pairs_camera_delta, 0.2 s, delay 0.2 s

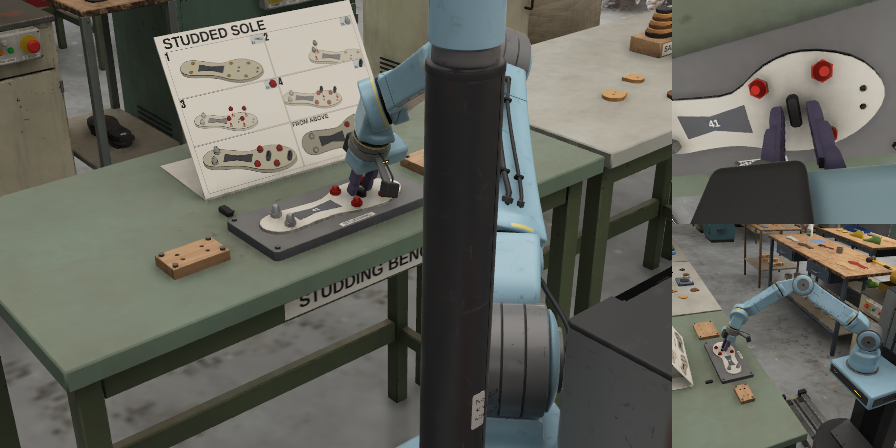R 34 -63 1644, -22 68 70, 80 -29 53, 22. Base. Camera 1608, -3 -89 -45

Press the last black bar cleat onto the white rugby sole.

position x=-4 y=-18 z=-10 rotation rx=+0.8 ry=-0.4 rz=-2.5
